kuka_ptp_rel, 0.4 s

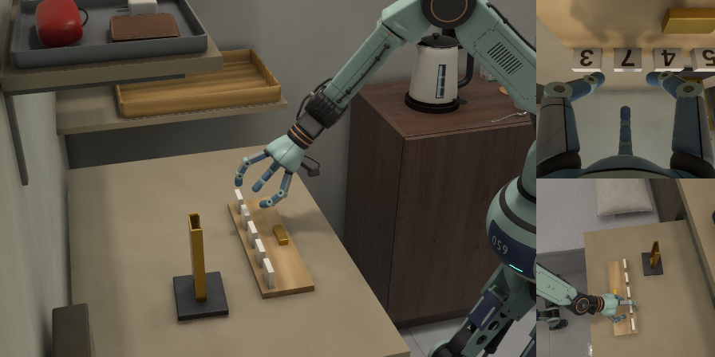R joints 35 33 105 -75 -20 0, 550 -312 923, 66 -12 -74, 53 78 34, 67, tips 0 -42 146, 36 20 146, -36 20 146. Torso joints 262. Camera 1110 960 1729, -37 -79 -49, -90 43 -1

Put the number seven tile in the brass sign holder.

PTP_REL {A1 -1.71, A2 4.10, A3 -3.90, A4 3.73, A5 1.66, A6 -2.47}
GRIP(67.2)
